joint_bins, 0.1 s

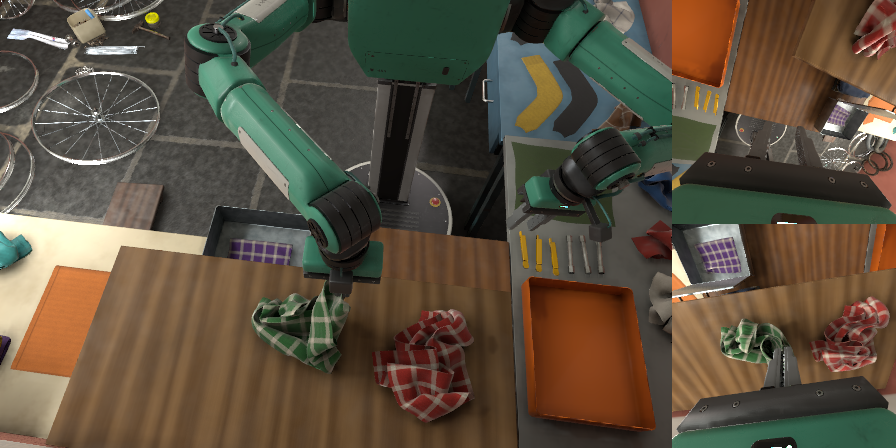R joints 109 15 -100 60 -75 91 -139, 742 -92 562, 8 0 -100, -4 100 0, 3. L joints 79 51 -60 110 97 -99 70, 548 222 503, 3 -25 -97, 20 -95 25, 34. Torso joints 806. Base. Camera 1001 -59 1277, -46 -7 -88, -14 99 -1

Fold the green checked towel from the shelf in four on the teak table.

134 130 127 132 129 129 140 12 127 129 129 126 132 130 136 79 128 128 128 128
